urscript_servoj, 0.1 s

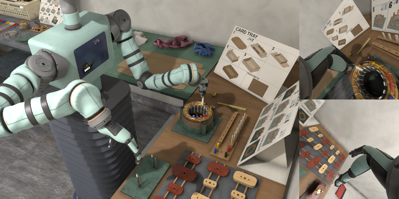R joints 52 88 -35 120 98 -86 74, 457 -326 1165, 0 0 -100, 100 0 0, 81, tips 13 -10 103, 18 89 104, 3 90 105. L joints 27 -2 -2 101 27 -162 142, 453 268 967, 2 5 -100, -12 -99 -5, 0, tips 13 -33 105, 14 -45 106, 5 -37 60. Torso joints 344. Base. Camera 835 -728 1765, -45 65 -61, 85 52 -7
servoj([0.8996, 1.5386, -0.6068, 2.0943, 1.7063, -1.5031, 1.2848]) # right
rq_move(0) # right
set_thumb([0.013, -0.010, 0.103]) # right
set_index([0.018, 0.089, 0.104]) # right
set_middle([0.003, 0.090, 0.105]) # right
servoj([0.4756, -0.0347, -0.0388, 1.7543, 0.4701, -2.8288, 2.4844]) # left
rq_move(255) # left
set_thumb([0.013, -0.033, 0.105]) # left
set_index([0.014, -0.045, 0.106]) # left
set_middle([0.005, -0.037, 0.060]) # left
set_torso([0.344])
set_base([0.000, 0.000, 0.0000])

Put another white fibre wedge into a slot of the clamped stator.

servoj([0.9024, 1.5354, -0.6082, 2.0940, 1.7060, -1.5063, 1.2874]) # right
servoj([0.4850, -0.1189, 0.0287, 1.6730, 0.3522, -2.8435, 2.5981]) # left
set_thumb([0.013, -0.037, 0.104]) # left
set_index([0.014, -0.041, 0.105]) # left
set_base([0.000, 0.000, -0.0003])
